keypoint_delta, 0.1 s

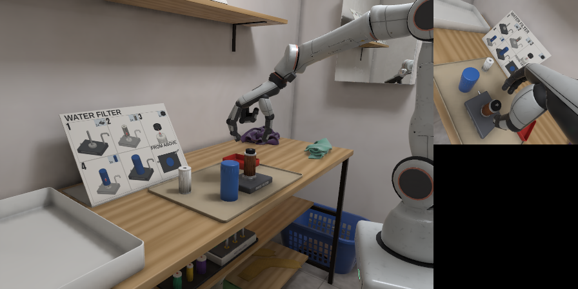R 123 236 1045, 1 100 0, -98 1 17, 72, tips 22 20 177, 33 113 178, 9 113 177, -14 57 94, -30 55 85. Base. Camera 1240, 0 25 97, 100 -2 0

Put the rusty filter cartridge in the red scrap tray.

R500522499491499502508499499t500504500i500496500m500496500r500500500l501500500 B500500500
